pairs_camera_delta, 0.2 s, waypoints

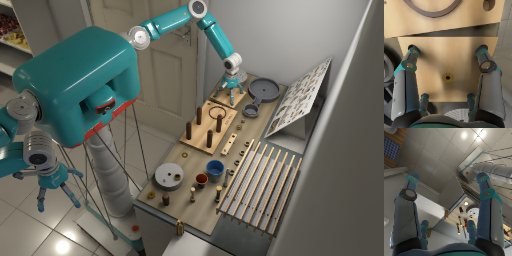R -392 190 1027, -1 65 76, 61 -60 52, 126, tips 0 -73 123, 72 0 123, 0 72 123, -72 0 123. L 189 -174 1779, -1 65 76, -98 13 -13, 124, tips 0 69 124, 69 0 124, 0 -69 124, -69 0 124. Base. Camera 1279, 1 -65 -76

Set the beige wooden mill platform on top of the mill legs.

R: position x=-1 y=+0 z=+0 | L: position x=+0 y=-5 z=-5 rotation rx=+0.0 ry=+0.0 rz=-0.1 grip=-15 thumb thumb_x=+0 thumb_y=-22 thumb_z=+4 index index_x=-34 index_y=+0 index_z=+4 middle middle_x=+0 middle_y=+34 middle_z=+4 ring ring_x=+33 ring_y=+0 ring_z=+4 | base forward=+0 left=+0 turn_left=+0.0
